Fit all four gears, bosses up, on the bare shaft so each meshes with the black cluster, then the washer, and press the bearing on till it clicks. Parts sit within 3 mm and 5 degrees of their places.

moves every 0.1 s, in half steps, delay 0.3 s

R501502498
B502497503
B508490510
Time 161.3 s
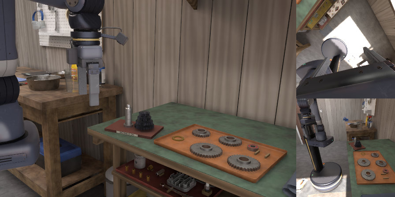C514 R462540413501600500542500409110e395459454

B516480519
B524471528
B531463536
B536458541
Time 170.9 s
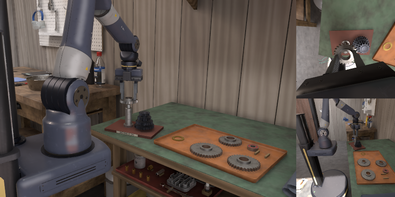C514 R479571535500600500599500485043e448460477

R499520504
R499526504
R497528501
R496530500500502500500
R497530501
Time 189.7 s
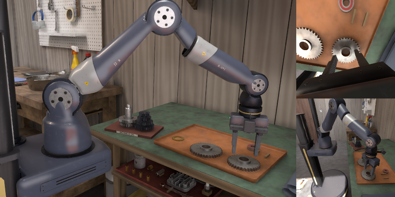C514 R579595455500600500597500474056e507490454

hold
hold
R497500501500500500476
hold
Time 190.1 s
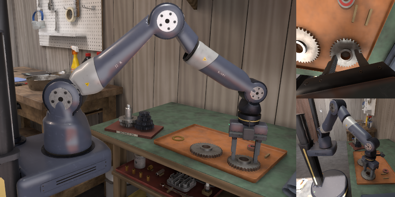C514 R579600455500600500597500474056e508492454

hold
hold
hold
hold
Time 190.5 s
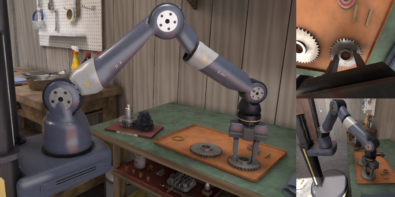C514 R579600455500600500597500474044e508492454

R492480505
R483456511
R464436527
R443428545
R430434557
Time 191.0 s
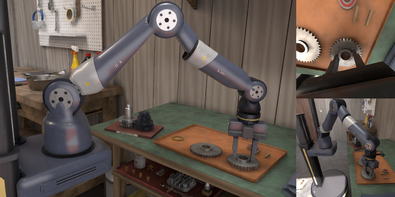C514 R578598455500600500597500474044e508491454

R424448561
R418458565
R415462567
R415466569
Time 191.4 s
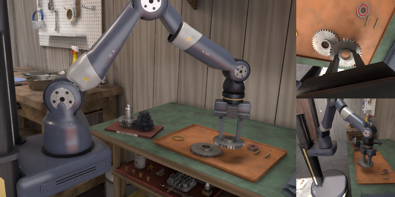C514 R566584465500600500597500474044e496479458

R415470567
R415474567
R412476570
R414478570
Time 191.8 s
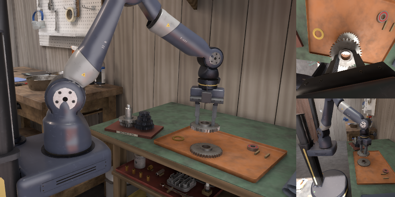C514 R548577480500600500597500474044e482469463

R414480570
R411482572
R412484570
R414484570
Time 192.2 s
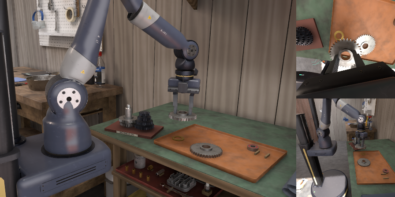C514 R530572494500600500597500474044e468463466

R414486570499502502500
R413490572
R414492570
R414492570
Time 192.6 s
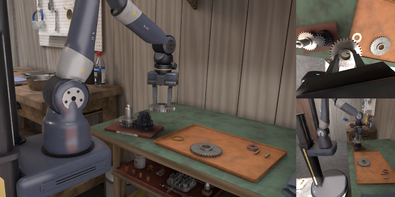C514 R511569509500600500597500474044e457460468

R414494570
R422498565
R435504555
R452508542
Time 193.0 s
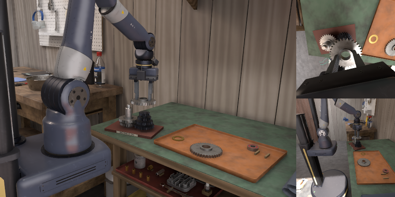C514 R492567524500600500596500473044e451459471

R468512529
R484516515
R493518506
R497512501
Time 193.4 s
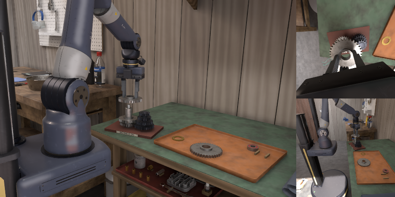C514 R480569534500600500596500473044e448460475

R497506501
hold
hold
hold
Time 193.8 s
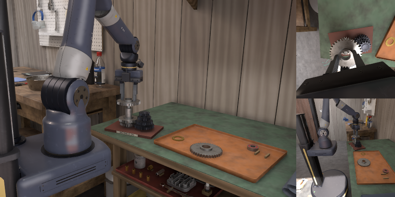C514 R479572535499600500596501473044e448460478

R498508499
R500518500
R497526501
R497526501501502498500
R497526501
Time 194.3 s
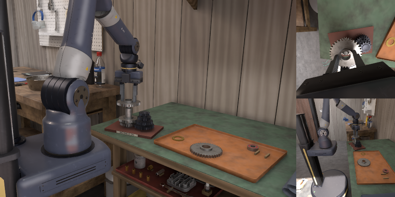C514 R479573535499600500596501473044e449461478

R497526501
R497526501
R497524501
R497520501
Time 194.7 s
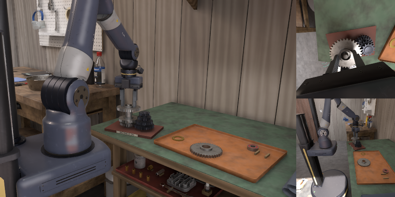C514 R479579536500600501596500472044e450462482

R497514501
R497512501
R497512501
R497508501
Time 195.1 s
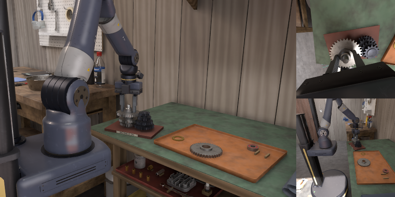C514 R479585535500600501596500473044e452464486

hold
hold
R497498501
hold
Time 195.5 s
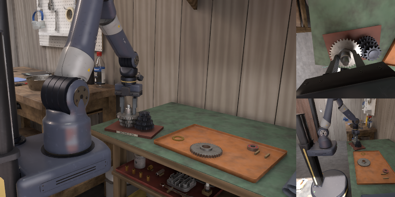C514 R479587536500600501596500472044e453465487

hold
hold
R497502501500500500510
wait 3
R498494499
R498478499
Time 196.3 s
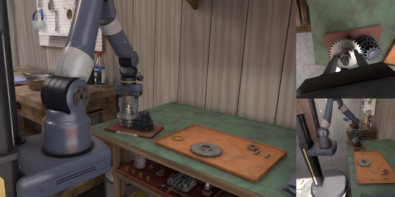C514 R479587536500600501596500473054e453465487

R506460496
R520446486
R537444469
R556458453
R570474443500498500500
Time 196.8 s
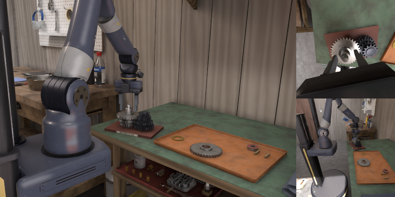C514 R479582535500600501596500473054e451463484

R575490441
R579500438
R579508438
R579512438
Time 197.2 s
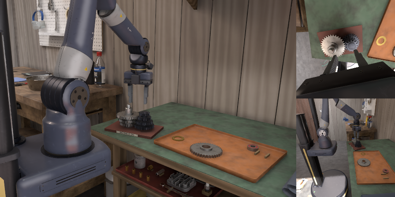C514 R489572527500600501596500473054e452460474

R579516438
R579520438498500499503
R579524438
R579528438
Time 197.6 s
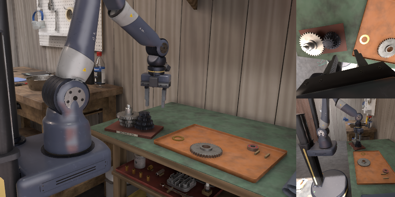C514 R509572512499600501596501473054e458460471

R579530438499498497500
R576532439
R575534441
R573536442
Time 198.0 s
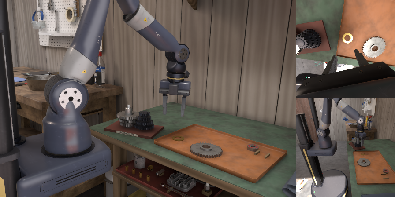C514 R527577498499600501596501473057e469464469

R563536451
R551536459
R537534469
R521530482
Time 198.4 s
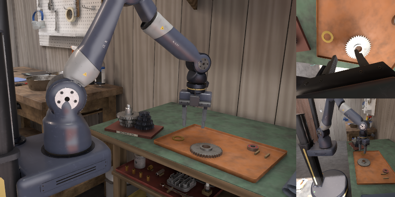C514 R544584485500600501597501474057e482469467

R508526495
R500522500
R496514500
hold
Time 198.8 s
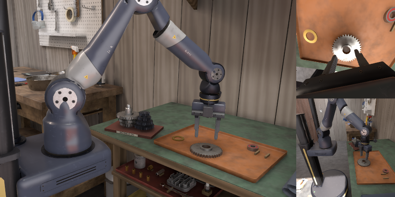C514 R553591478500600500597500474057e490475465

hold
hold
R497516501
R497530501
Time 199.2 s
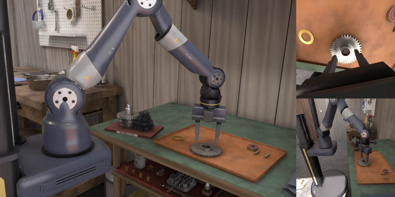C514 R553594478500600500597500474057e492476465

R497532501
R498524499
hold
R497504501
R497500501500500500476
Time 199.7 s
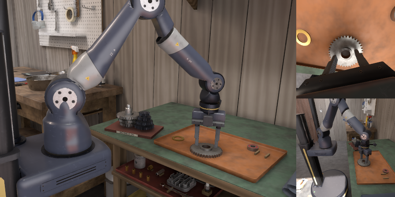C514 R553599478500600500597500474057e494479466

hold
hold
hold
hold
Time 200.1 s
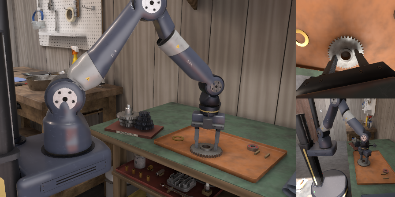C514 R553600478500600500597500474055e495479466

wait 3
R494482504
R488460508
R473436522
R455424535
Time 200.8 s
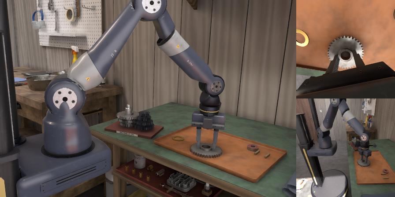C514 R553600478500600500597500474044e495479466

R440428546
R432440551500498500500
R426450556
R423456559500498500500
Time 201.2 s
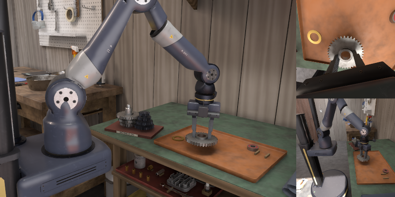C514 R547589482500600500597500474044e486472466

R422464561
R421468562
R419470564500498500500
R419474562
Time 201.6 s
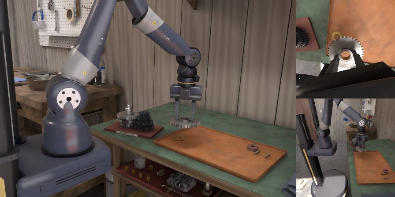C514 R532578494500600500597500475044e471465468

R419476564
R419480562502498501500
R421482564
R419486564499498502500
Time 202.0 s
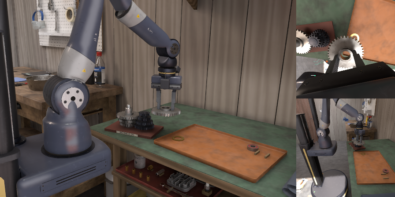C514 R515572507500600500597500476044e460461470

R419488564
R421492562
R430496557
R439500550
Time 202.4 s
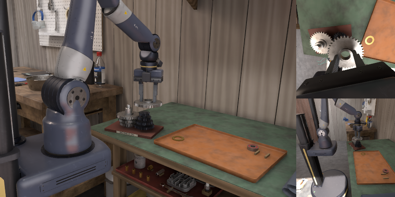C514 R497568521500600500597500477044e452459471

R457506535
R470512523
R485516512
R494516504
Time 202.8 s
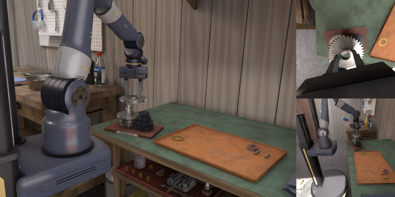C514 R482567532500600500597500478044e448459474

R499512502
R499506502
R497500501
hold
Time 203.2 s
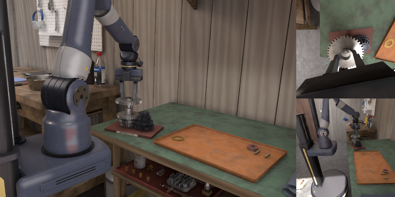C514 R479571535499600500597501478044e448460477

hold
hold
R498506499
R496516499
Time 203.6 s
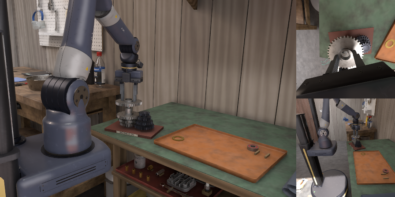C514 R479572535499600500597501478044e449461478

R496522499503498499500
R497522501
R497520501500500500500
R498518499
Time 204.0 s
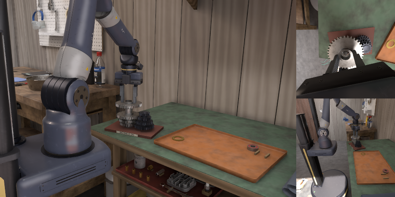C514 R478575535499600500597501478044e449461479

R498514499
R497512501
R497512501
R497510501
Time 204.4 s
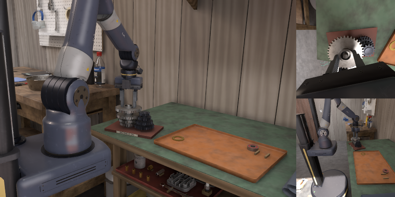C514 R479580535499600501598501478044e450462482

R497506501
hold
hold
R497498501
